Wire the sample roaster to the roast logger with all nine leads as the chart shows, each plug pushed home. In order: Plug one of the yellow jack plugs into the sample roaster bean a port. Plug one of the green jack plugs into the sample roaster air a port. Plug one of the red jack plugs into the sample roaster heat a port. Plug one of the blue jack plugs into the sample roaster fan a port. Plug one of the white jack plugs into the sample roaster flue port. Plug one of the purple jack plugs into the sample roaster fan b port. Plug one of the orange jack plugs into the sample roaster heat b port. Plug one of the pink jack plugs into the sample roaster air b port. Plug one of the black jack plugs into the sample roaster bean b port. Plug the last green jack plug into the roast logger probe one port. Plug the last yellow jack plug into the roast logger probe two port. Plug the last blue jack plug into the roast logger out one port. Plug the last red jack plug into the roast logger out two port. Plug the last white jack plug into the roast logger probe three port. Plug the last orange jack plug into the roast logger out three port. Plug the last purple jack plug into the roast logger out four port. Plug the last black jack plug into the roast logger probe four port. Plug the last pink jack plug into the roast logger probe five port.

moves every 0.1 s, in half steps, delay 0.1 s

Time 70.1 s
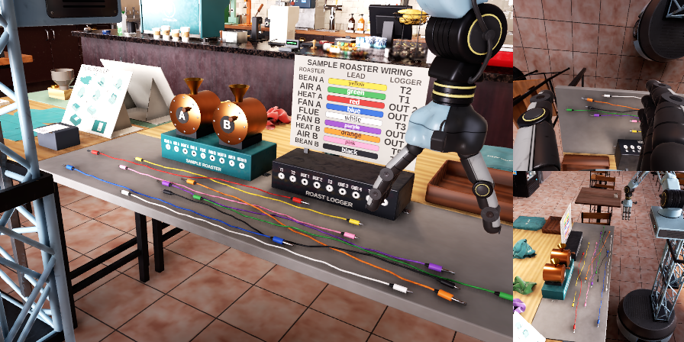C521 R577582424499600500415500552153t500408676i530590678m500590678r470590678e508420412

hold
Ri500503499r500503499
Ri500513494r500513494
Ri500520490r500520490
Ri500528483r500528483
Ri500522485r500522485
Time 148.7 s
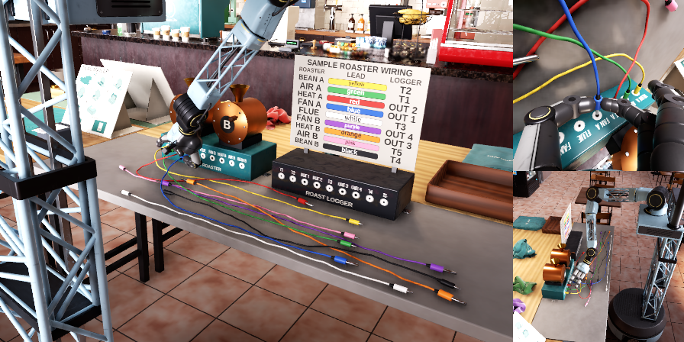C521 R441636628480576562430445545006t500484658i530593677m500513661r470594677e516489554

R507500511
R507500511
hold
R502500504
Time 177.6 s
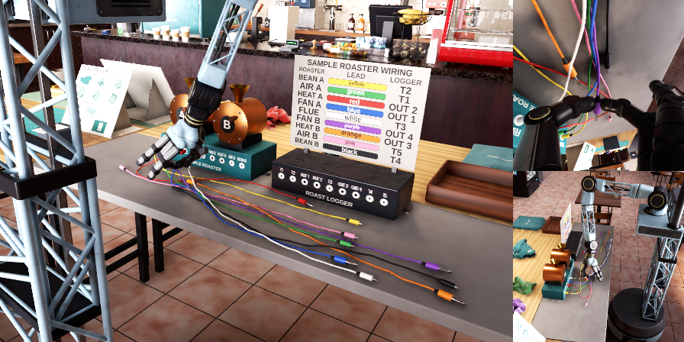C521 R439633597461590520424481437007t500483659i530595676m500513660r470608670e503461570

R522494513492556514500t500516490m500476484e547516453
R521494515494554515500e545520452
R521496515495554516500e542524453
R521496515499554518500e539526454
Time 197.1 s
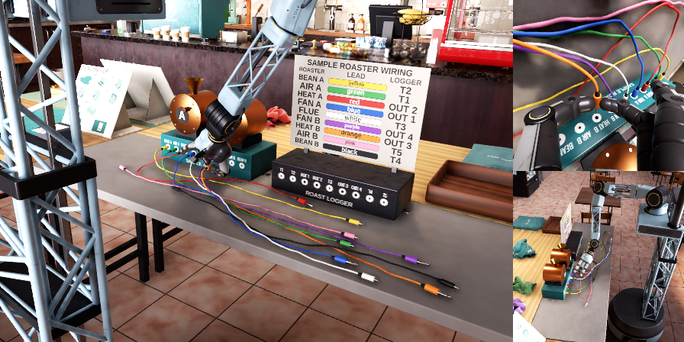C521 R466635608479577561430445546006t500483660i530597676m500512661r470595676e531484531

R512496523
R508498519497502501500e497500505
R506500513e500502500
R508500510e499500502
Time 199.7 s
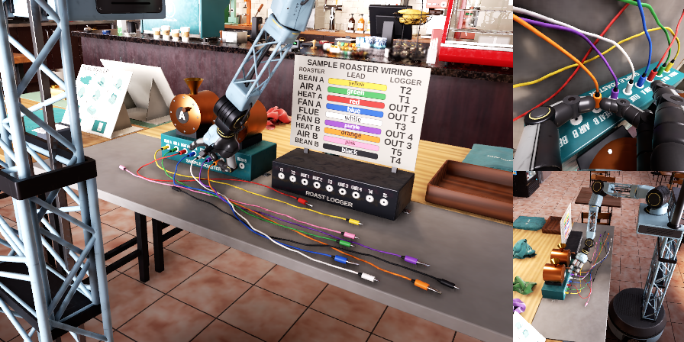C521 R471635617479578559431445547006t500483660i530597676m500512661r470595676e529482534

R500500500t500499500
R497502498t500498500m500502500
R492506493505500499500t500496500m500504500
R487508487511502497500t500494499i500509495m500507499r500510495
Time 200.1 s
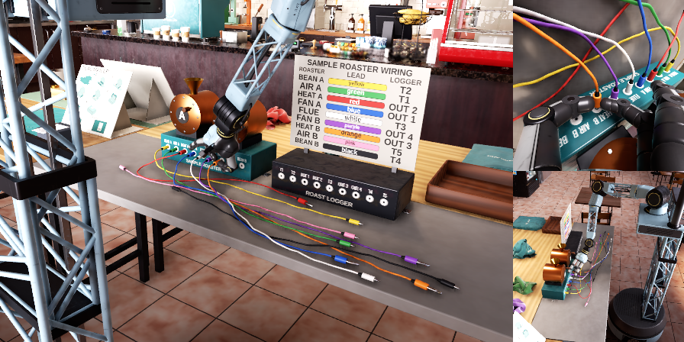C521 R471635617479578560431445547009t500481660i530597676m500513662r470595676e529482534

R484512484514502499500i500516491r500519489
R485510486513504498500t500499499i500516490m500503499r500520488
R490508489508502498500t500502499i500513491r500518488
Ri500507495r500511492
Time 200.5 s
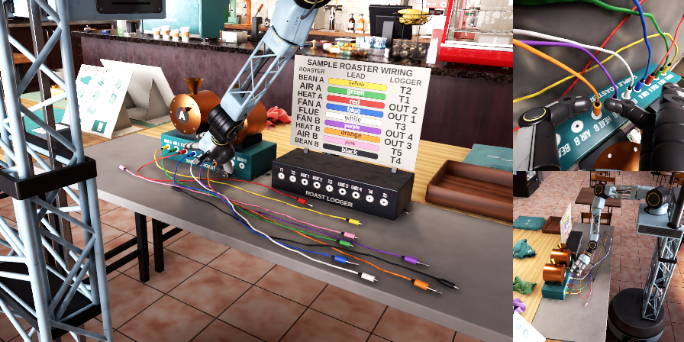C521 R468637614482573566431443544019t500477659i530612667m500519660r470614666e531489528

R500500500i500507494r500508494
Rt500502500i500511491m500498500r500505496
Rt500505500m500495500
Rm500495500
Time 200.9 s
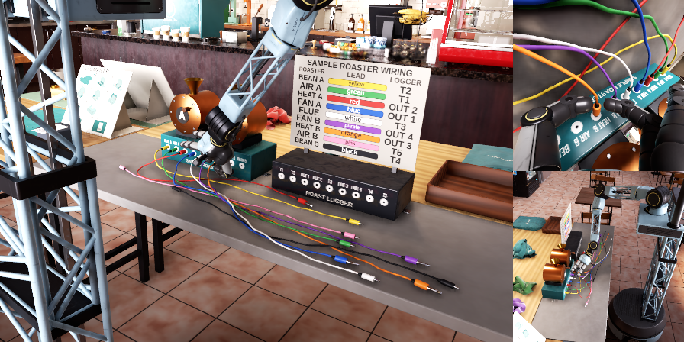C521 R468637614482572567430443543015t500479658i530621660m500518660r470625657e531491528

Rt500504500m500495500
Rt500504500m500495500
Rt500498500m500495500
Rm500495500
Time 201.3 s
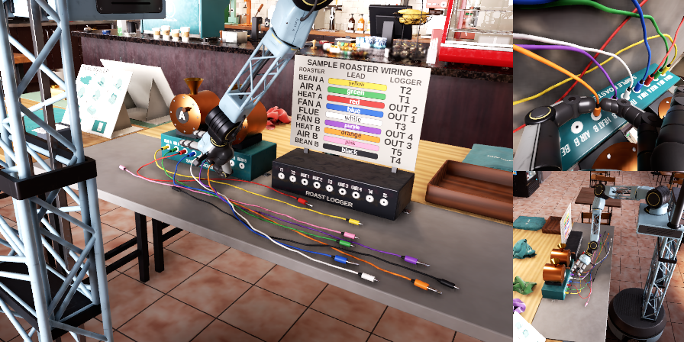C521 R468637614482572567430443543005t500484658i530625657m500512661r470624657e531491528

Rt500503498i500499500m500495497
Rt500511494i500496503m500486490r500497503
Rt500518490i500493506m500476482r500493506
Rt500519489i500492506m500474481r500490508
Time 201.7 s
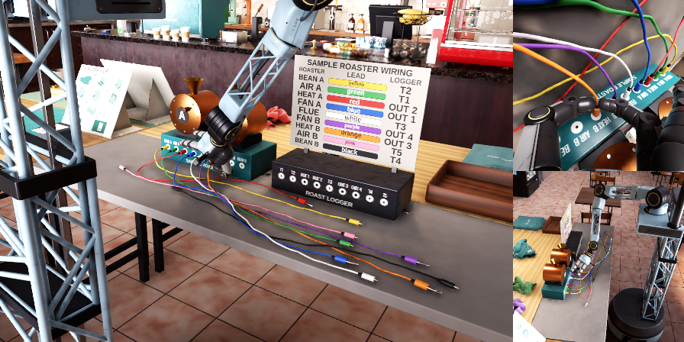C521 R468637614482572567430443543002t500484657i530622659m500509660r470623659e531490528

R504498505i500492506m500474481r500492507
R509498512i500492506r500492506
R513498517t500517489i500492505m500473481r500492506
R516496524i500492505r500495504e501506494
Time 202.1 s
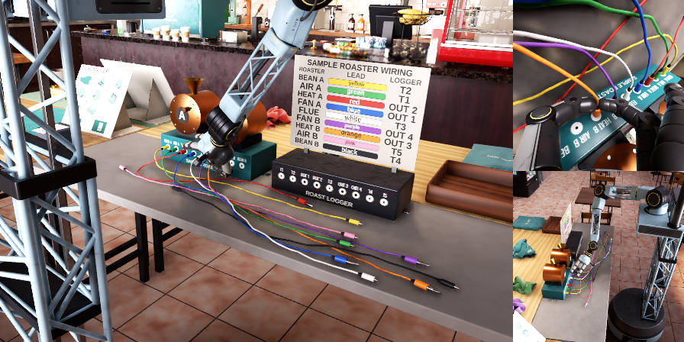C521 R468637615481572566430442543000t500486657i530613666m500509659r470612668e531491528

R518496525i500492505e501506494
R516498524i500492505e500500500
R513496517i500492505r500501499e498500503
Ri500492504r500501499e499500502
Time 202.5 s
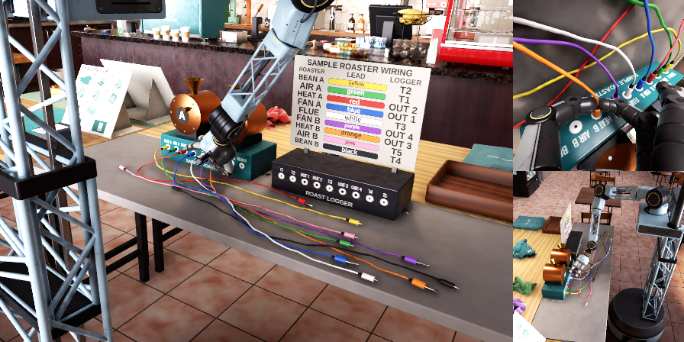C521 R469638617481573566431442543000t500486657i530603672m500509659r470607671e531491527

R512496514
hold
Ri500497501
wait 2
R508496507t500515491i500503499m500476484r500504498
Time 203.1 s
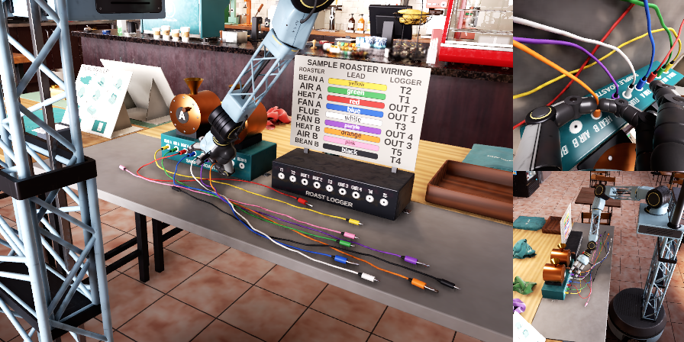C521 R470638617481572566431442543000t500486657i530595676m500509659r470603673e531492527

R503496502t500507496i500514493m500489492r500508494
R503496499t500497500i500519489m500504499r500515489
R503496499t500493501i500521487m500510501r500512491
Rt500493501i500518487m500511501r500513490
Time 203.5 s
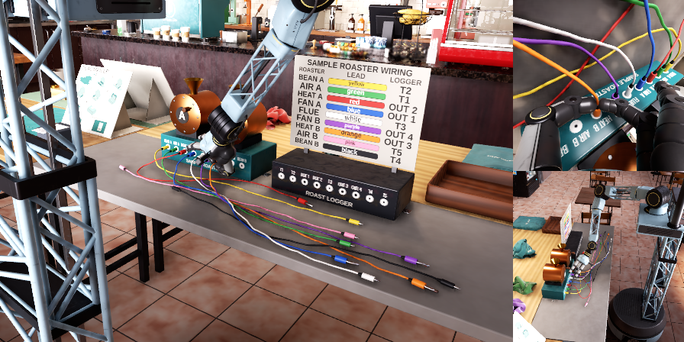C521 R470637617482572567431442543002t500485657i530606671m500510659r470610669e531492527

R501496498t500493501i500512490r500510492
R500492488t500497500m500503500
R500482477t500499500i500505496
R499470460t500501500i500503497m500499500
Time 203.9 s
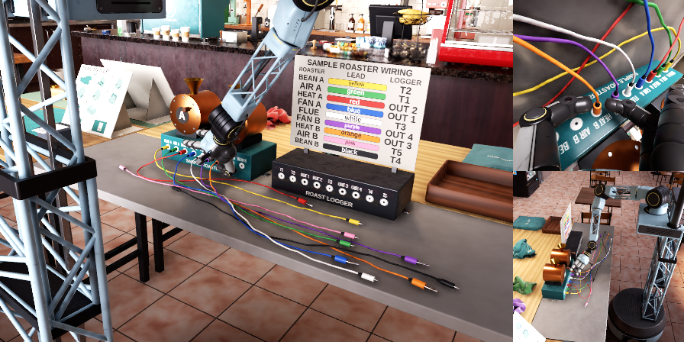C521 R470636616482572567430443543019t500478658i530620661m500520660r470624658e532490527

R492462451500498500500
R461470468498486496500i500505496m500499500
R425482497495474492500i500505496
R400490519492462486500
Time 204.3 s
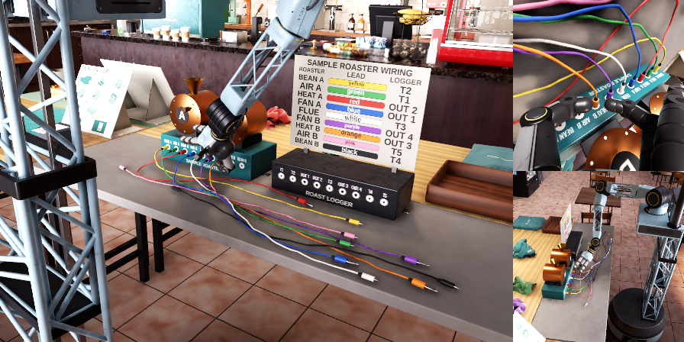C521 R468630608480573566429443541018t500479658i530620661m500519660r470625657e534484525

R398492523490454482500
R407492519491450480500e418442633
R414494516492450481500
R416496515492452481500
